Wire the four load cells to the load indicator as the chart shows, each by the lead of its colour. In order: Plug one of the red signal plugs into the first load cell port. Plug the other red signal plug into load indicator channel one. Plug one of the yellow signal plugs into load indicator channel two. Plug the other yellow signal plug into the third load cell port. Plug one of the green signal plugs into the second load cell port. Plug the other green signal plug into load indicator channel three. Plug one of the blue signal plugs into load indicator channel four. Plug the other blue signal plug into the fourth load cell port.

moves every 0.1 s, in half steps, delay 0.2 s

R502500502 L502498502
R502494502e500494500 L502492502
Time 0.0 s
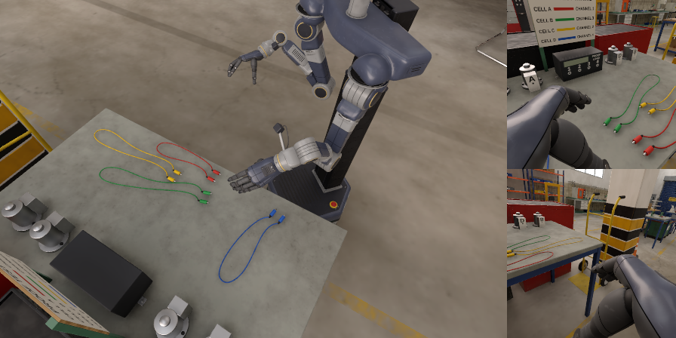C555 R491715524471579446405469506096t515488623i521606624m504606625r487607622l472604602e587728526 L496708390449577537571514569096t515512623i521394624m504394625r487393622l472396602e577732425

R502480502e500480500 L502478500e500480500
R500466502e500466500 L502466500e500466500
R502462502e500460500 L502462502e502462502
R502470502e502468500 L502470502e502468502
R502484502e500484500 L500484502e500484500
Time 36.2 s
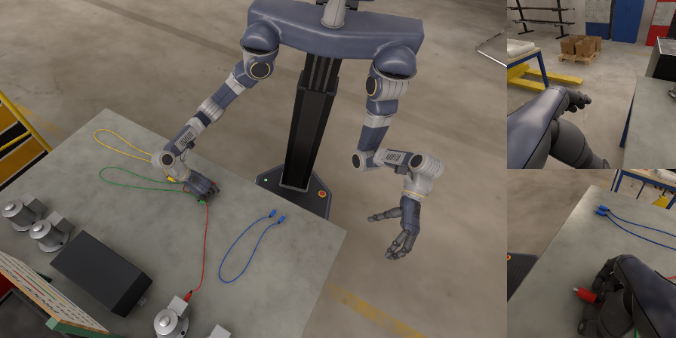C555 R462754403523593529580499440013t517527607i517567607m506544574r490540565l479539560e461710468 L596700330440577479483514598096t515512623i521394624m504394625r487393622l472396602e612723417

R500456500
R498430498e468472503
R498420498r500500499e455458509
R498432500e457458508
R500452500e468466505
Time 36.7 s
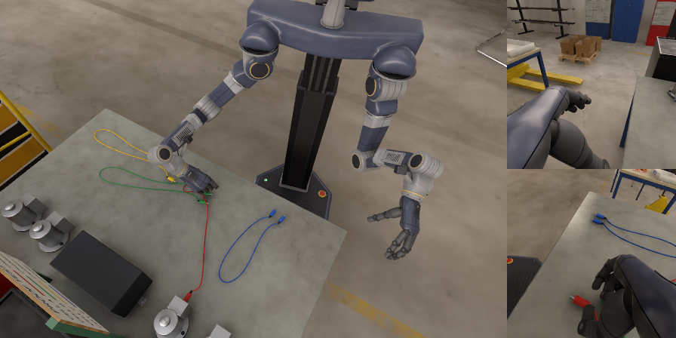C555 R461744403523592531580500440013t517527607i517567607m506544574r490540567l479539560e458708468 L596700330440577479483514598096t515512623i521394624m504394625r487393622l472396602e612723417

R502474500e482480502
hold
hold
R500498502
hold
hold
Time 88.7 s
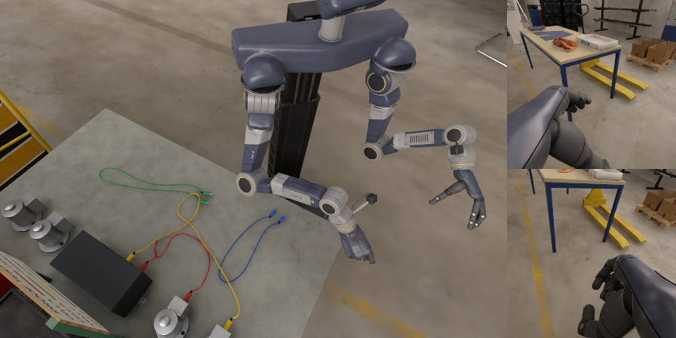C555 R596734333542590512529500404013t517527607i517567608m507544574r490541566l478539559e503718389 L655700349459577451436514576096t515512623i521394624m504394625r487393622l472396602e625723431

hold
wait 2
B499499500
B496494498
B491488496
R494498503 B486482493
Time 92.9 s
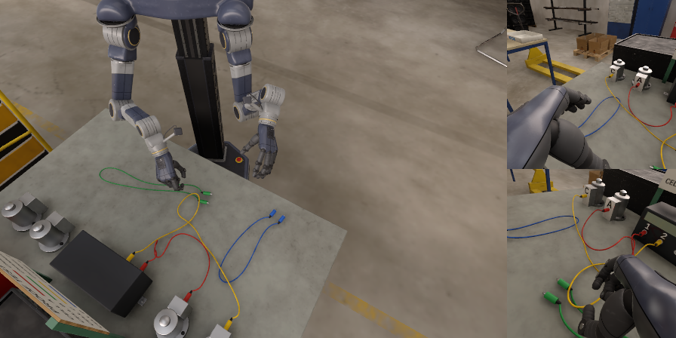C555 R440734395544590500501500400013t517527607i517567608m507544574r490541566l478539559e368718474 L501700395447577465460514591096t515512623i521394624m504394625r487393622l472396602e496723482

R562574502500510500500
R532562503
R508540503498502498500
R499526512
R500520520
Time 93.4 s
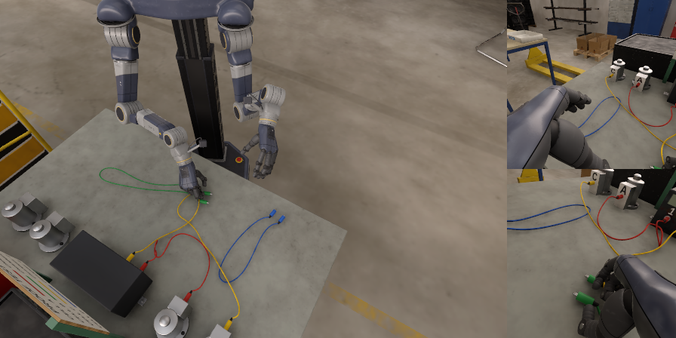C555 R457751395543590498493501400013t517527607i517567608m507544574r490541566l478539559e375719473 L501700394447577465460514591096t515512623i521394624m504394625r487393622l472396602e496723482

R500512516
R499508508
hold
hold
Rt501504500i501496500
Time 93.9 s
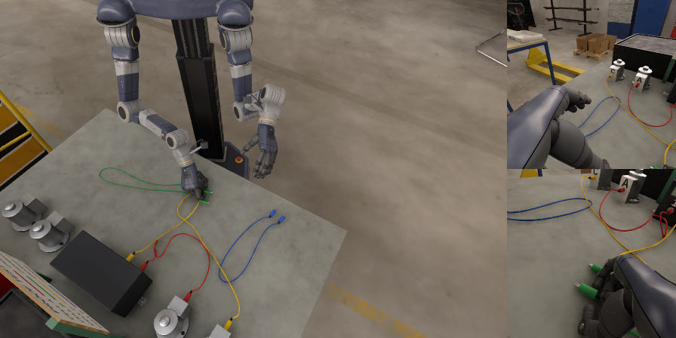C555 R457755398544590497493500400013t517527606i517567608m506544574r490541566l478539559e375720476 L501700395447577465460514591096t515512623i521394624m504394625r487393622l472396602e496723482

Ri500495500
Rt500504500
Ri501495500
Ri501495500
Rt500502500i501495500
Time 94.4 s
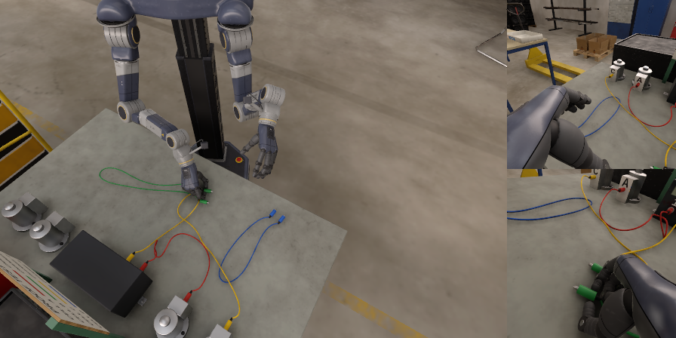C555 R457755398544590497493500400007t518531606i518562608m507544574r490541566l478539559e376720476 L501700395447577465460514591096t515512623i521394624m504394625r487393622l472396602e496723482

Rt500503500i500495500
Rt499500500i500499500
Rt500507497i501493496m500500499r500500499l501501499
Rt501514492i503486491m500500497r500500497l501501498
R500498502t502517491i503484490l501500497
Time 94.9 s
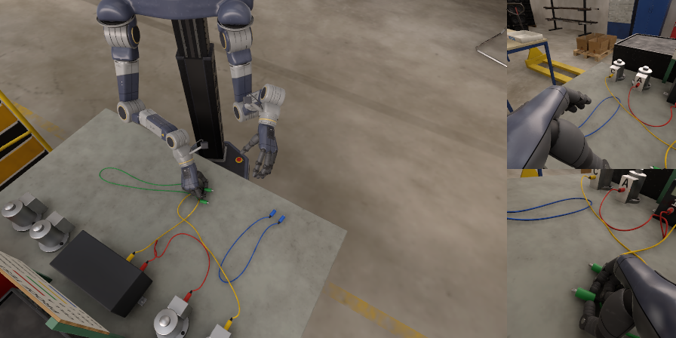C555 R457755398544590497493500400003t518533606i518558608m507544574r490541566l479539559e376720476 L501700395447577465460514591096t515512623i521394624m504394625r487393622l472396602e496723482

R500492502t501512494i502489494m500500497r500500497l501500497e495496490
R496480502t501508497i501492496m500500497r500500497
R486462501500504500500m500500497r500500497l500500498
R470448503502512500500i502491496m500500497r500500497l500500498
R436442507504526500500m500500497r500500497l500500498
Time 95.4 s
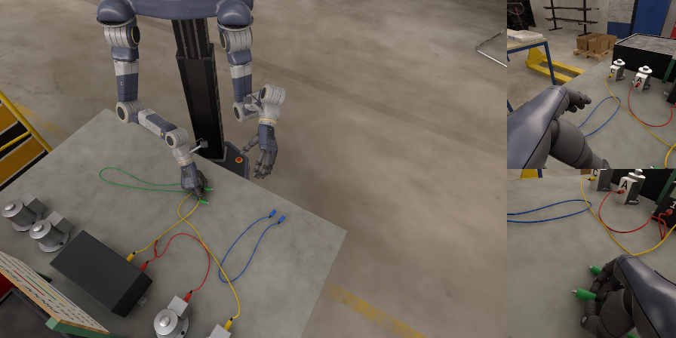C555 R456751398544590496492500400001t517534606i518557608m507544569r490540561l479539555e375720475 L501700394447577465460514591096t515512623i521394624m504394625r487393622l472396602e496723482

R405446512506540499500t501509495i502490495m500500497l500501498
R387456512506548497500t502511494i502488493m500500497r499501498l500501498
R381466512506550497500t502513493i502487492m500500497
R379472512506552497500t502515492i503486491m500501498r500501498l500501499e494510541
R379476512506552497500t502517490i503484490r500501499l500501499
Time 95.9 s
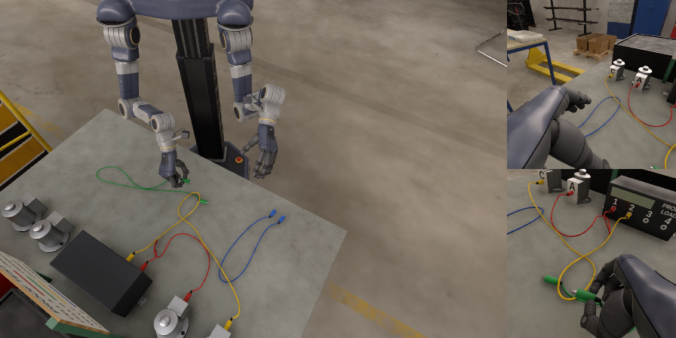C555 R432738400542589485457505410001t518534606i519557608m507544564r490541558l479540552e373724486 L501700395447577465460514591096t515512623i521394624m504394625r487393622l472396602e496723482

R379480512506552497500t503519489i504483488m500501499r500501499
R377484513506552497500r500501499
R377486513506550495500r500501499
R376490511506550495500t502518489
R376492511504550496500
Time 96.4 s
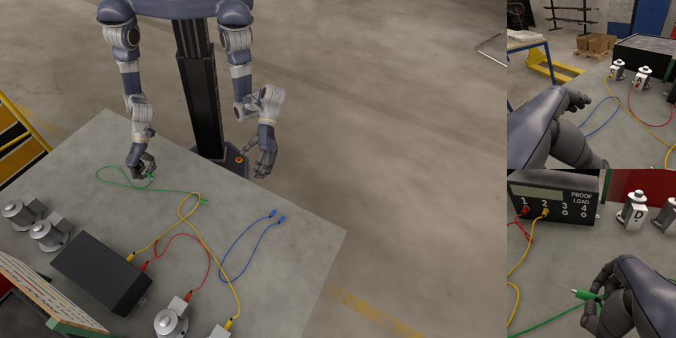C555 R398733403535589470421511440001t518534606i519557608m507545563r490542556l478541551e374726496 L501700395447577465460514591096t515512623i521394624m504394625r487393622l472396602e496723482

R377494513504548496500
R377498513504548496500t502516491i503484490
R378500511502548496500t503517490i504483489
R378504511502546496500t502516491i503484490e483496490
R378508511502546496500t502515492i503485491e476494486
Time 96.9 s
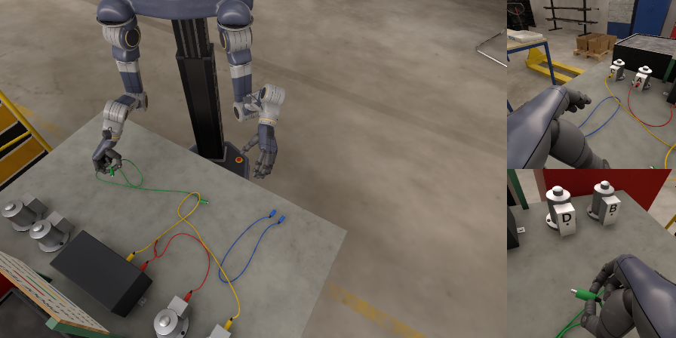C555 R365732405523588459403517482001t517534606i519557608m507545562r490543556l478541551e373726496 L501700395447577465460514591096t515512623i521394624m504394625r487393622l472396602e496723482

R380510508500546496500t501510495i502489494m500500499r499501499l500501499
R382512504499546494500i502490494
R381516494499546494500t501509496
R386522486500544496500t501511494i502489493m500500501
R405528474498540496500t501513493i502487492l500499501
